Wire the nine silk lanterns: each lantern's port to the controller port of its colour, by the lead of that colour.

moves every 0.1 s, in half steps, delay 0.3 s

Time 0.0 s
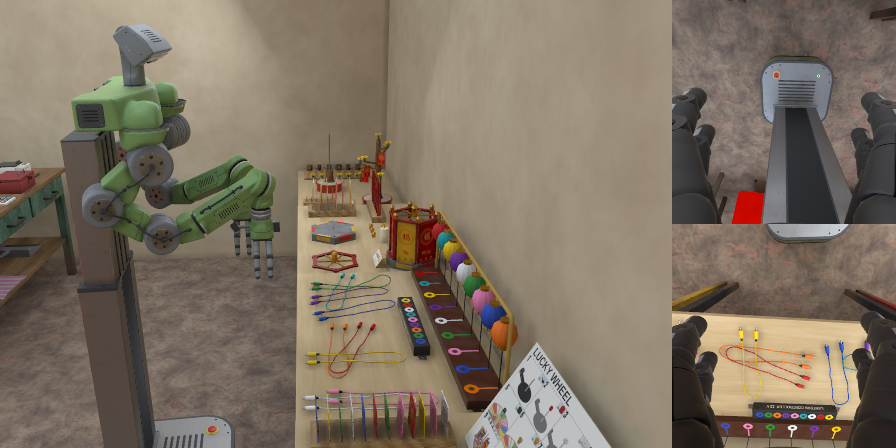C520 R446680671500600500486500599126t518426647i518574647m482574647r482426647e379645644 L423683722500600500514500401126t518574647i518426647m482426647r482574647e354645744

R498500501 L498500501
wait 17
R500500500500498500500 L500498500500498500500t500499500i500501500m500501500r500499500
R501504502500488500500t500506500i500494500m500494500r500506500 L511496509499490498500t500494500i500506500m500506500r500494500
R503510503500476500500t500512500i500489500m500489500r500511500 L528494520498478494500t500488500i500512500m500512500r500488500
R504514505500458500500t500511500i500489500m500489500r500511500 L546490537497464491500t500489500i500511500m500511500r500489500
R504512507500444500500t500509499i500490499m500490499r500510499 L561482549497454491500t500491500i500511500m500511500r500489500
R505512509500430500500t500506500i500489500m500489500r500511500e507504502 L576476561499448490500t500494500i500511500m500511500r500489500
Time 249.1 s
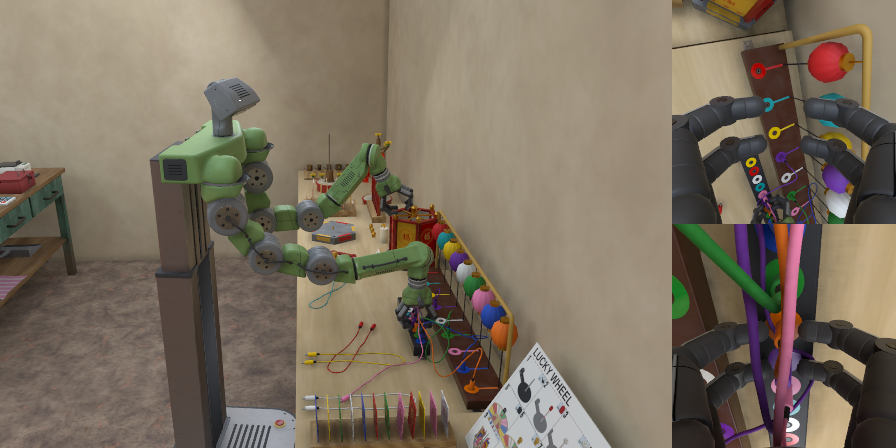C520 R565741683500600500400500495021t519481631i518519631m482518630r482481631e488680668 L562676785550586512586452483028t518522631i518478631m482478631r482522631e475674764

hold
R497498499
hold
hold
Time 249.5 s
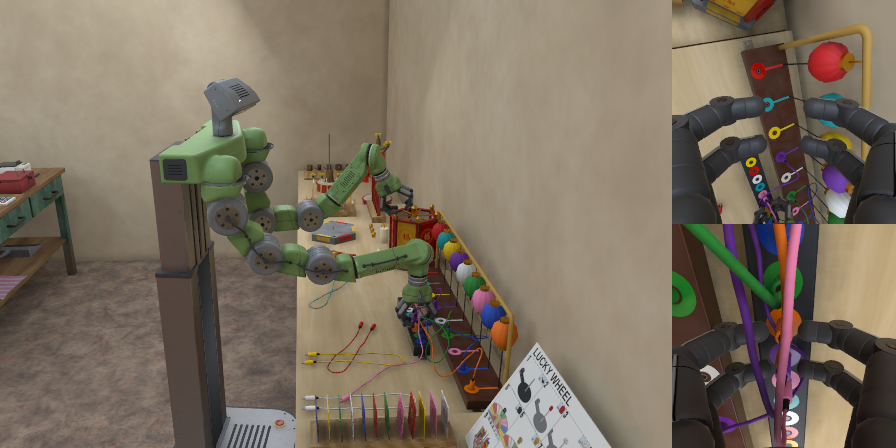C520 R565739682501600500400500495021t519481631i518519631m482519631r482481631e488679668 L562676785550586512586452483028t518522631i518478631m482478631r482522631e475674764

hold
Rt500505500i500495500m500495500r500505500
hold
Ri500495500m500495500r500505500
Rt500503500i500495500m500495500r500505500
Rt500503500i500495500m500495500r500505500
Rt500503500i500500499m500498500r500500499
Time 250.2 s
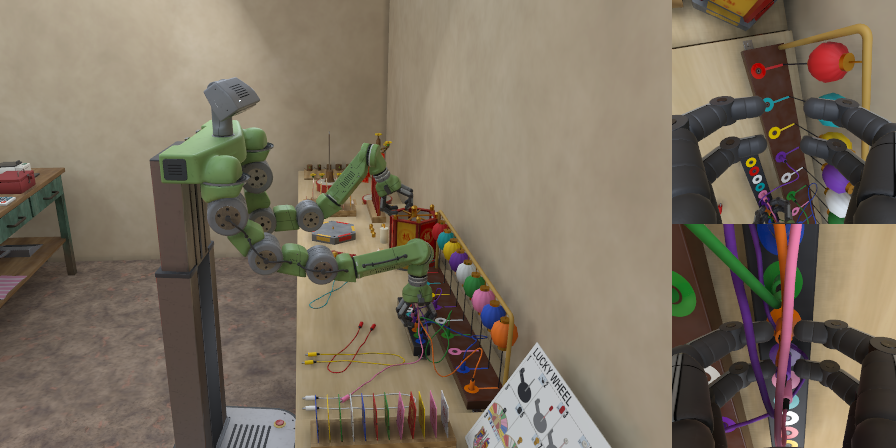C520 R565739682500600500400500495013t519486631i518515631m482515631r482485631e488679668 L562676785550586512586452483028t518522631i518478631m482478631r482522631e475674764

Rt500503497i500492495m500493496r500508495
Rt500512490i500478484m500479485r500522484
Rt500520483i500469473m500470473r500532473
Rt500521482i500467471m500468470r500533471
Rt499521483r500532472
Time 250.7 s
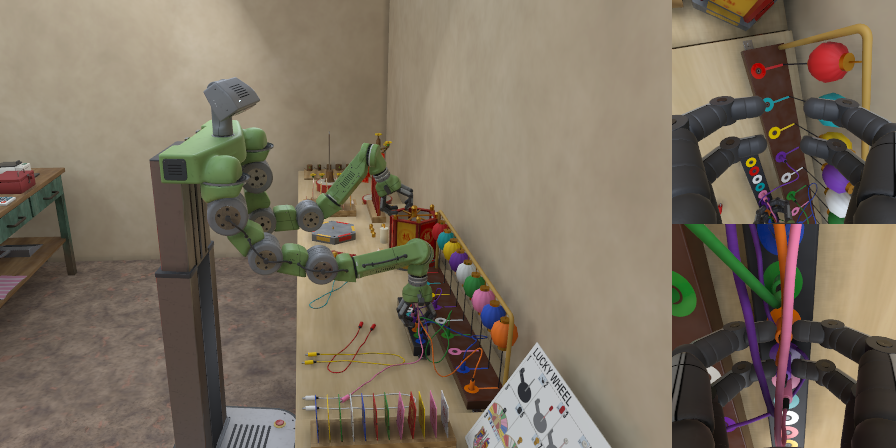C520 R565739682500600500400500495009t519488631i518513631m482512631r482487631e488679668 L562676785550586512586452483028t518522631i518478631m482478631r482522631e475674764

Rm500467471
Ri500468472
hold
hold
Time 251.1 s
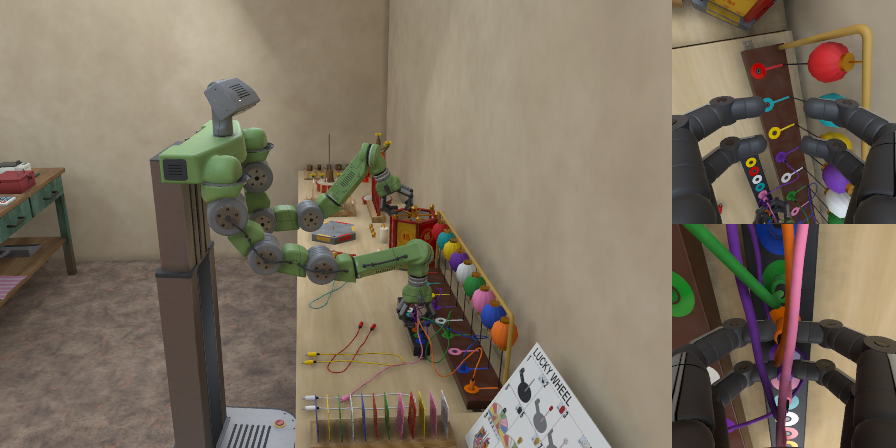C520 R565739682500600500400500495008t520488630i518512630m482512630r482488630e488679668 L562676785550586512586452483028t518522631i518478631m482478631r482522631e475674764

hold
hold
hold
hold
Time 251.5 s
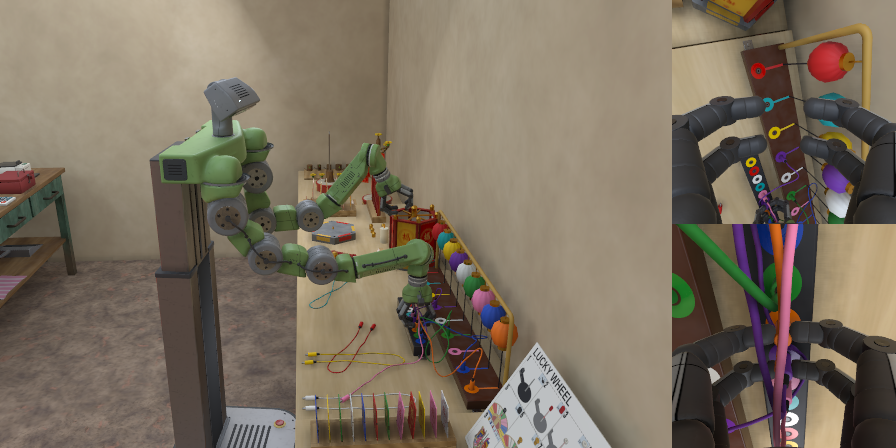C520 R564739682500600500400500495008t517487630i518512630m482512630r482488630e488679668 L562676785550586512586452483028t518522631i518478631m482478631r482522631e475674764

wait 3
Rt504505505i500497498m500475481r500525483
Rt505508505i500518508
Rt506511503i500519507
Rt506510500i500520506m500474480
Rt502507499i500506505
Rt496502499i500497504m500477484
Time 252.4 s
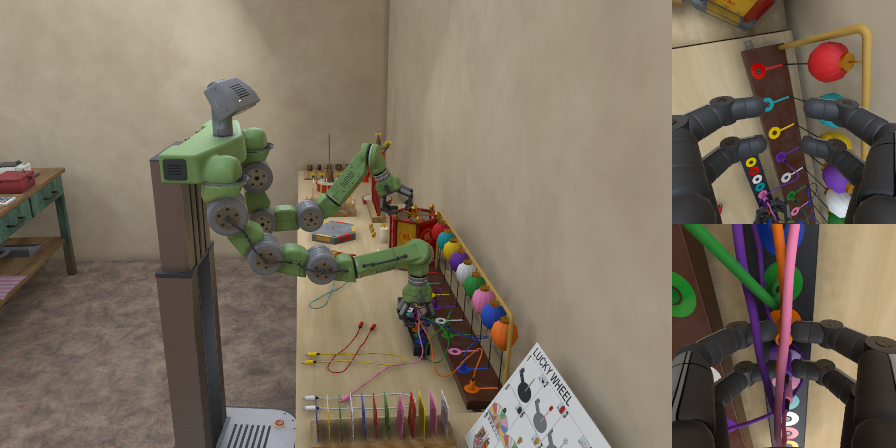C520 R565739682501600499400501495009t519490635i518514632m482512631r482489630e488679668 L562676785550586512586452483028t518522631i518478631m482478631r482522631e475674764

Rt493497497i500493502
hold
hold
R496498499500500500500t500497503i500498500
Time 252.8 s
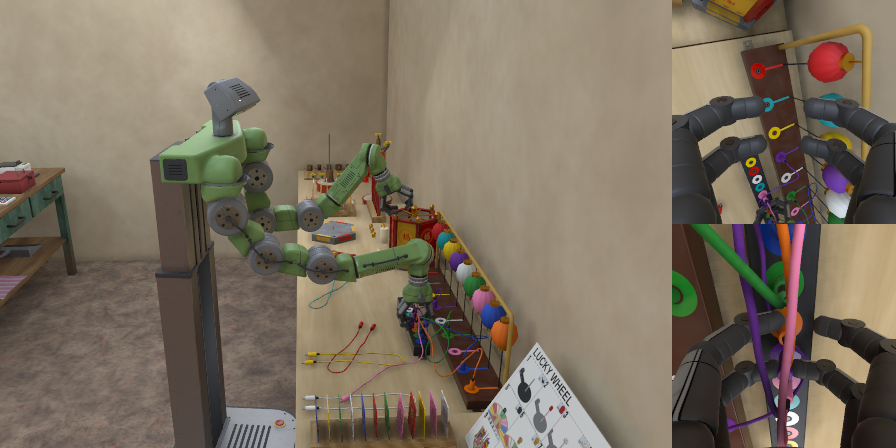C520 R565739682500600499400500494021t523493637i518530640m482512631r482489631e488679668 L562676785550586512586452483028t518522631i518478631m482478631r482522631e475674764

Rt501498503
Rt501500501
R497500499t501500501m500480487r500521485
R497504499t500499502r500520487
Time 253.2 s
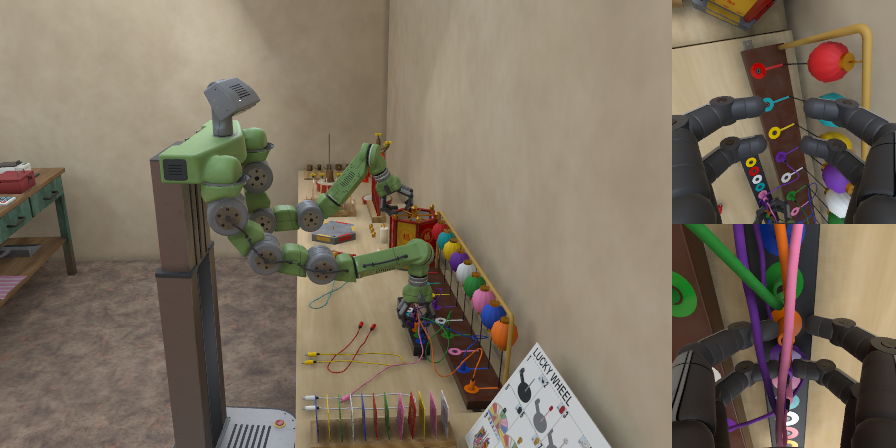C520 R565739682500600500400500494020t518489636i518525640m482512631r482489631e488679668 L562676785550586512586452483028t518522631i518478631m482478631r482522631e475674764

R497508499
R497514499
R497520499
R496524499
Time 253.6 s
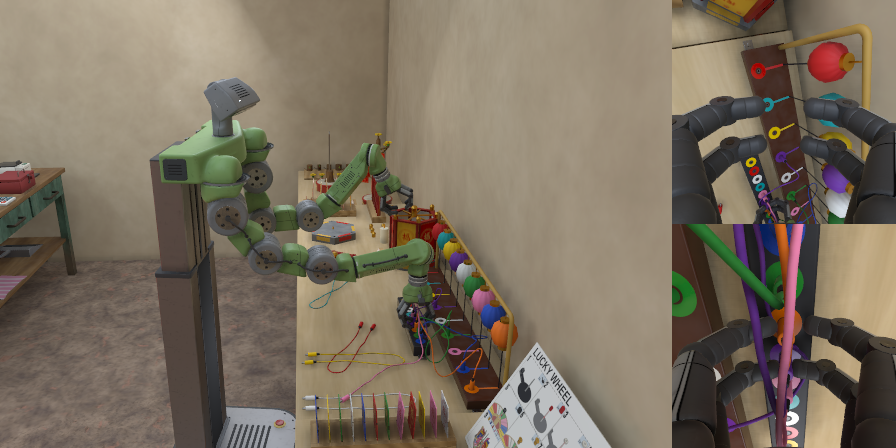C520 R565739682500600500400500494021t519487639i518524640m482513631r482489630e488679668 L562676785550586512586452483028t518522631i518478631m482478631r482522631e475674764

R496524499
R495524498
R495524498i500499501
Ri500499502
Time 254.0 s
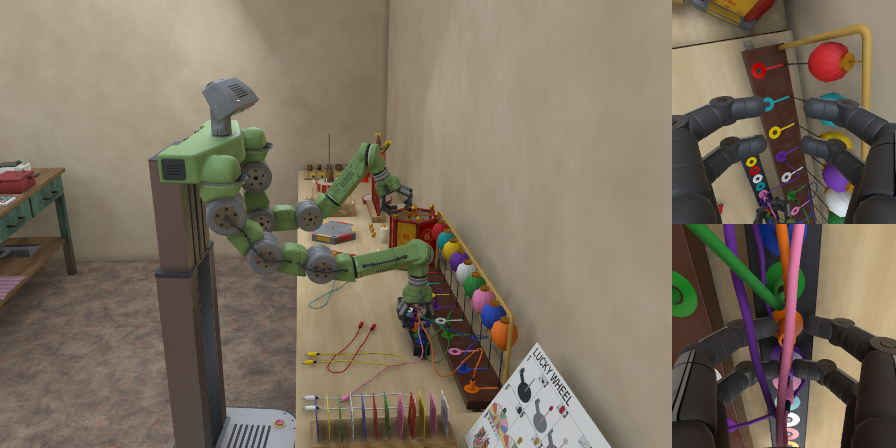C520 R565739682501600500400501494021t519488638i518524640m482513631r482489630e489679668 L562675785550586512586452483028t518522631i518478631m482478631r482522631e475674764

Ri500498503
Ri500498504m500483490
hold
Ri500500501
hold
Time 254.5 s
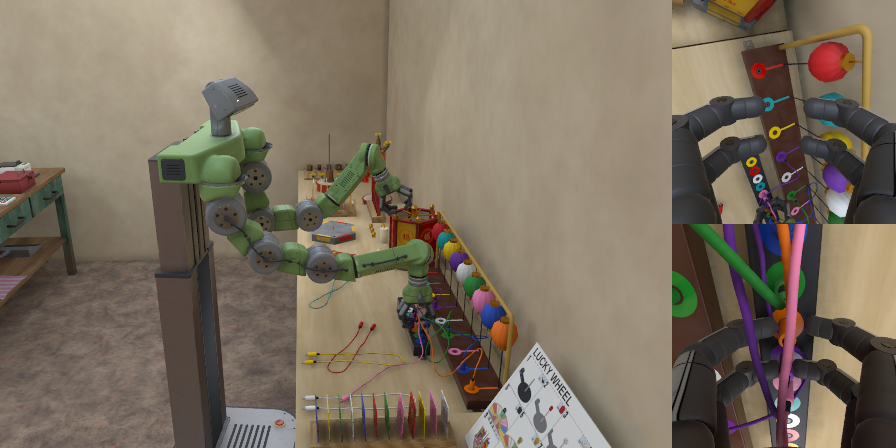C520 R565739682501600499400501494021t519488638i518524640m482513631r482490630e489679668 L562675785550586512586452483028t518522631i518478631m482478631r482522631e476674764

R495528498
R493532498i500499501
R493534498i500498502
R493536498i500496503
Rt500499502i500495504
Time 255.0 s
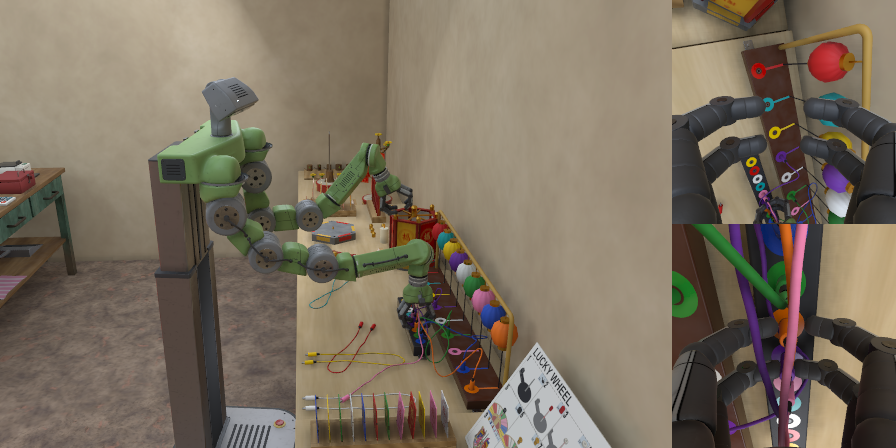C520 R565739682501600499400501494021t519488638i518525640m482514631r482491630e489678668 L562675785550586512586452483028t518522631i518478631m482478631r482522631e476674764

hold
hold
R491536499i500496503
R490536497
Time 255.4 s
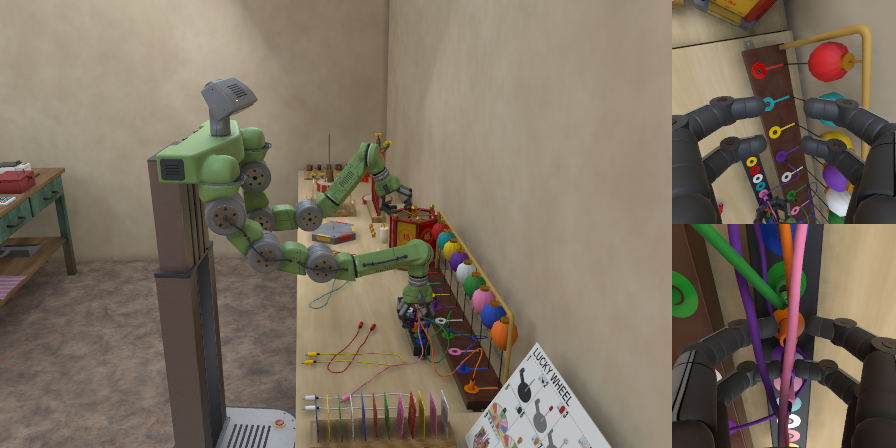C520 R565739682501600499400501494021t519488638i518525640m482514631r482491630e489678668 L562675785550586512586452483028t518522631i518478631m482478631r482522631e476674764

R489536498
R487536498
hold
Ri500497502
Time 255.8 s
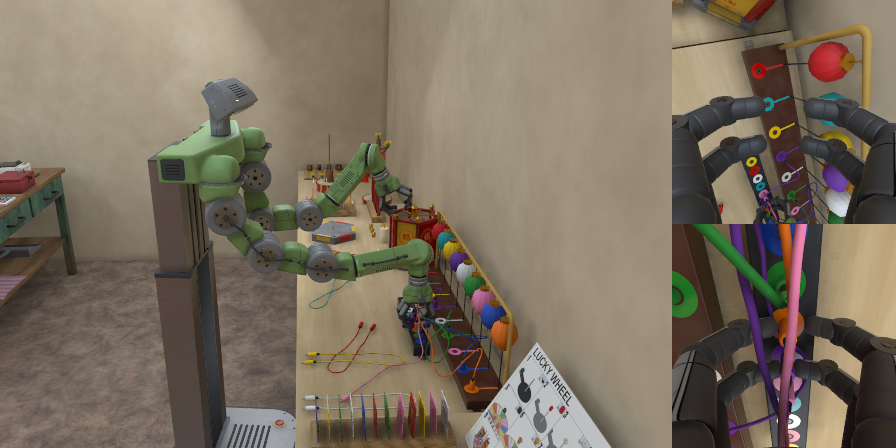C520 R565739682501600498400501495021t519488638i518525640m482514631r482490630e489678668 L562675785550586512586452483028t518522631i518478631m482478631r482522631e476674764

hold
hold
R490526497
R491516499
R493508498
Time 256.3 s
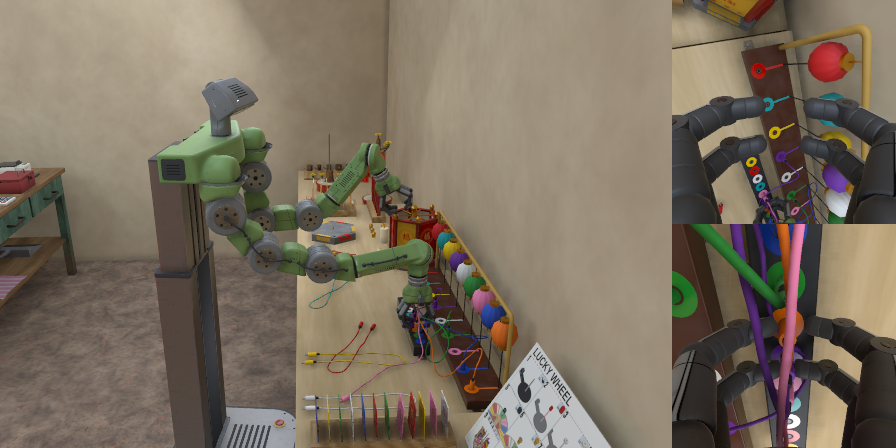C520 R565739682501600498400501495021t519488638i518524640m482514631r482490630e489679668 L562675785550586512586452483028t518522631i518478631m482478631r482522631e476674764

R495500498
R496496499
R496492499t499499501
Ri500499501
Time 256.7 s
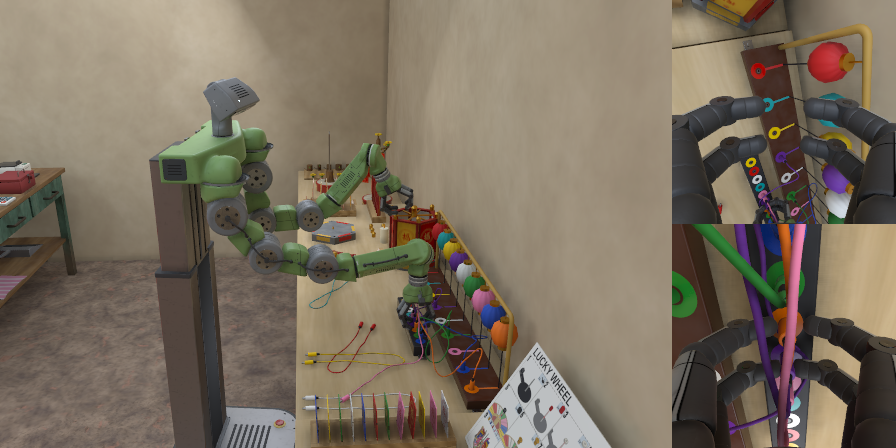C520 R565739682500600498400500494020t519488639i518524641m482514631r482490631e489679668 L563676785550586512586452483028t518522631i518478631m482478631r482522631e476674764

Rm500483490
Rt500499501i500501500
hold
R497494499
